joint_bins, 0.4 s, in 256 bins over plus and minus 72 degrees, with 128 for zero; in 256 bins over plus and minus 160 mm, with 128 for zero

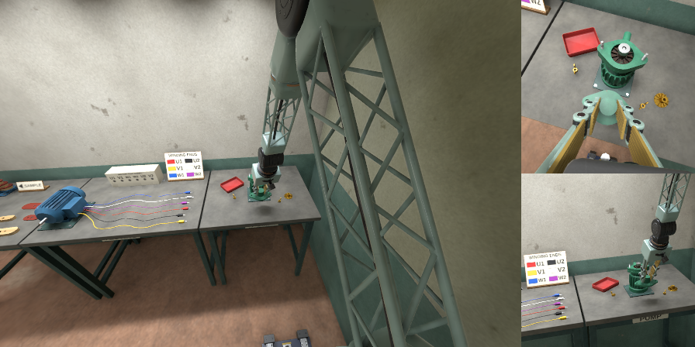R joints -9 37 122 -1 -4 2, 801 118 150, 42 7 -90, 15 -99 0, 37. Torso joints 157. Camera 67 200 803, 81 -9 -58, -11 -99 0

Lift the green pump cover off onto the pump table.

128 141 129 123 114 133 41 128
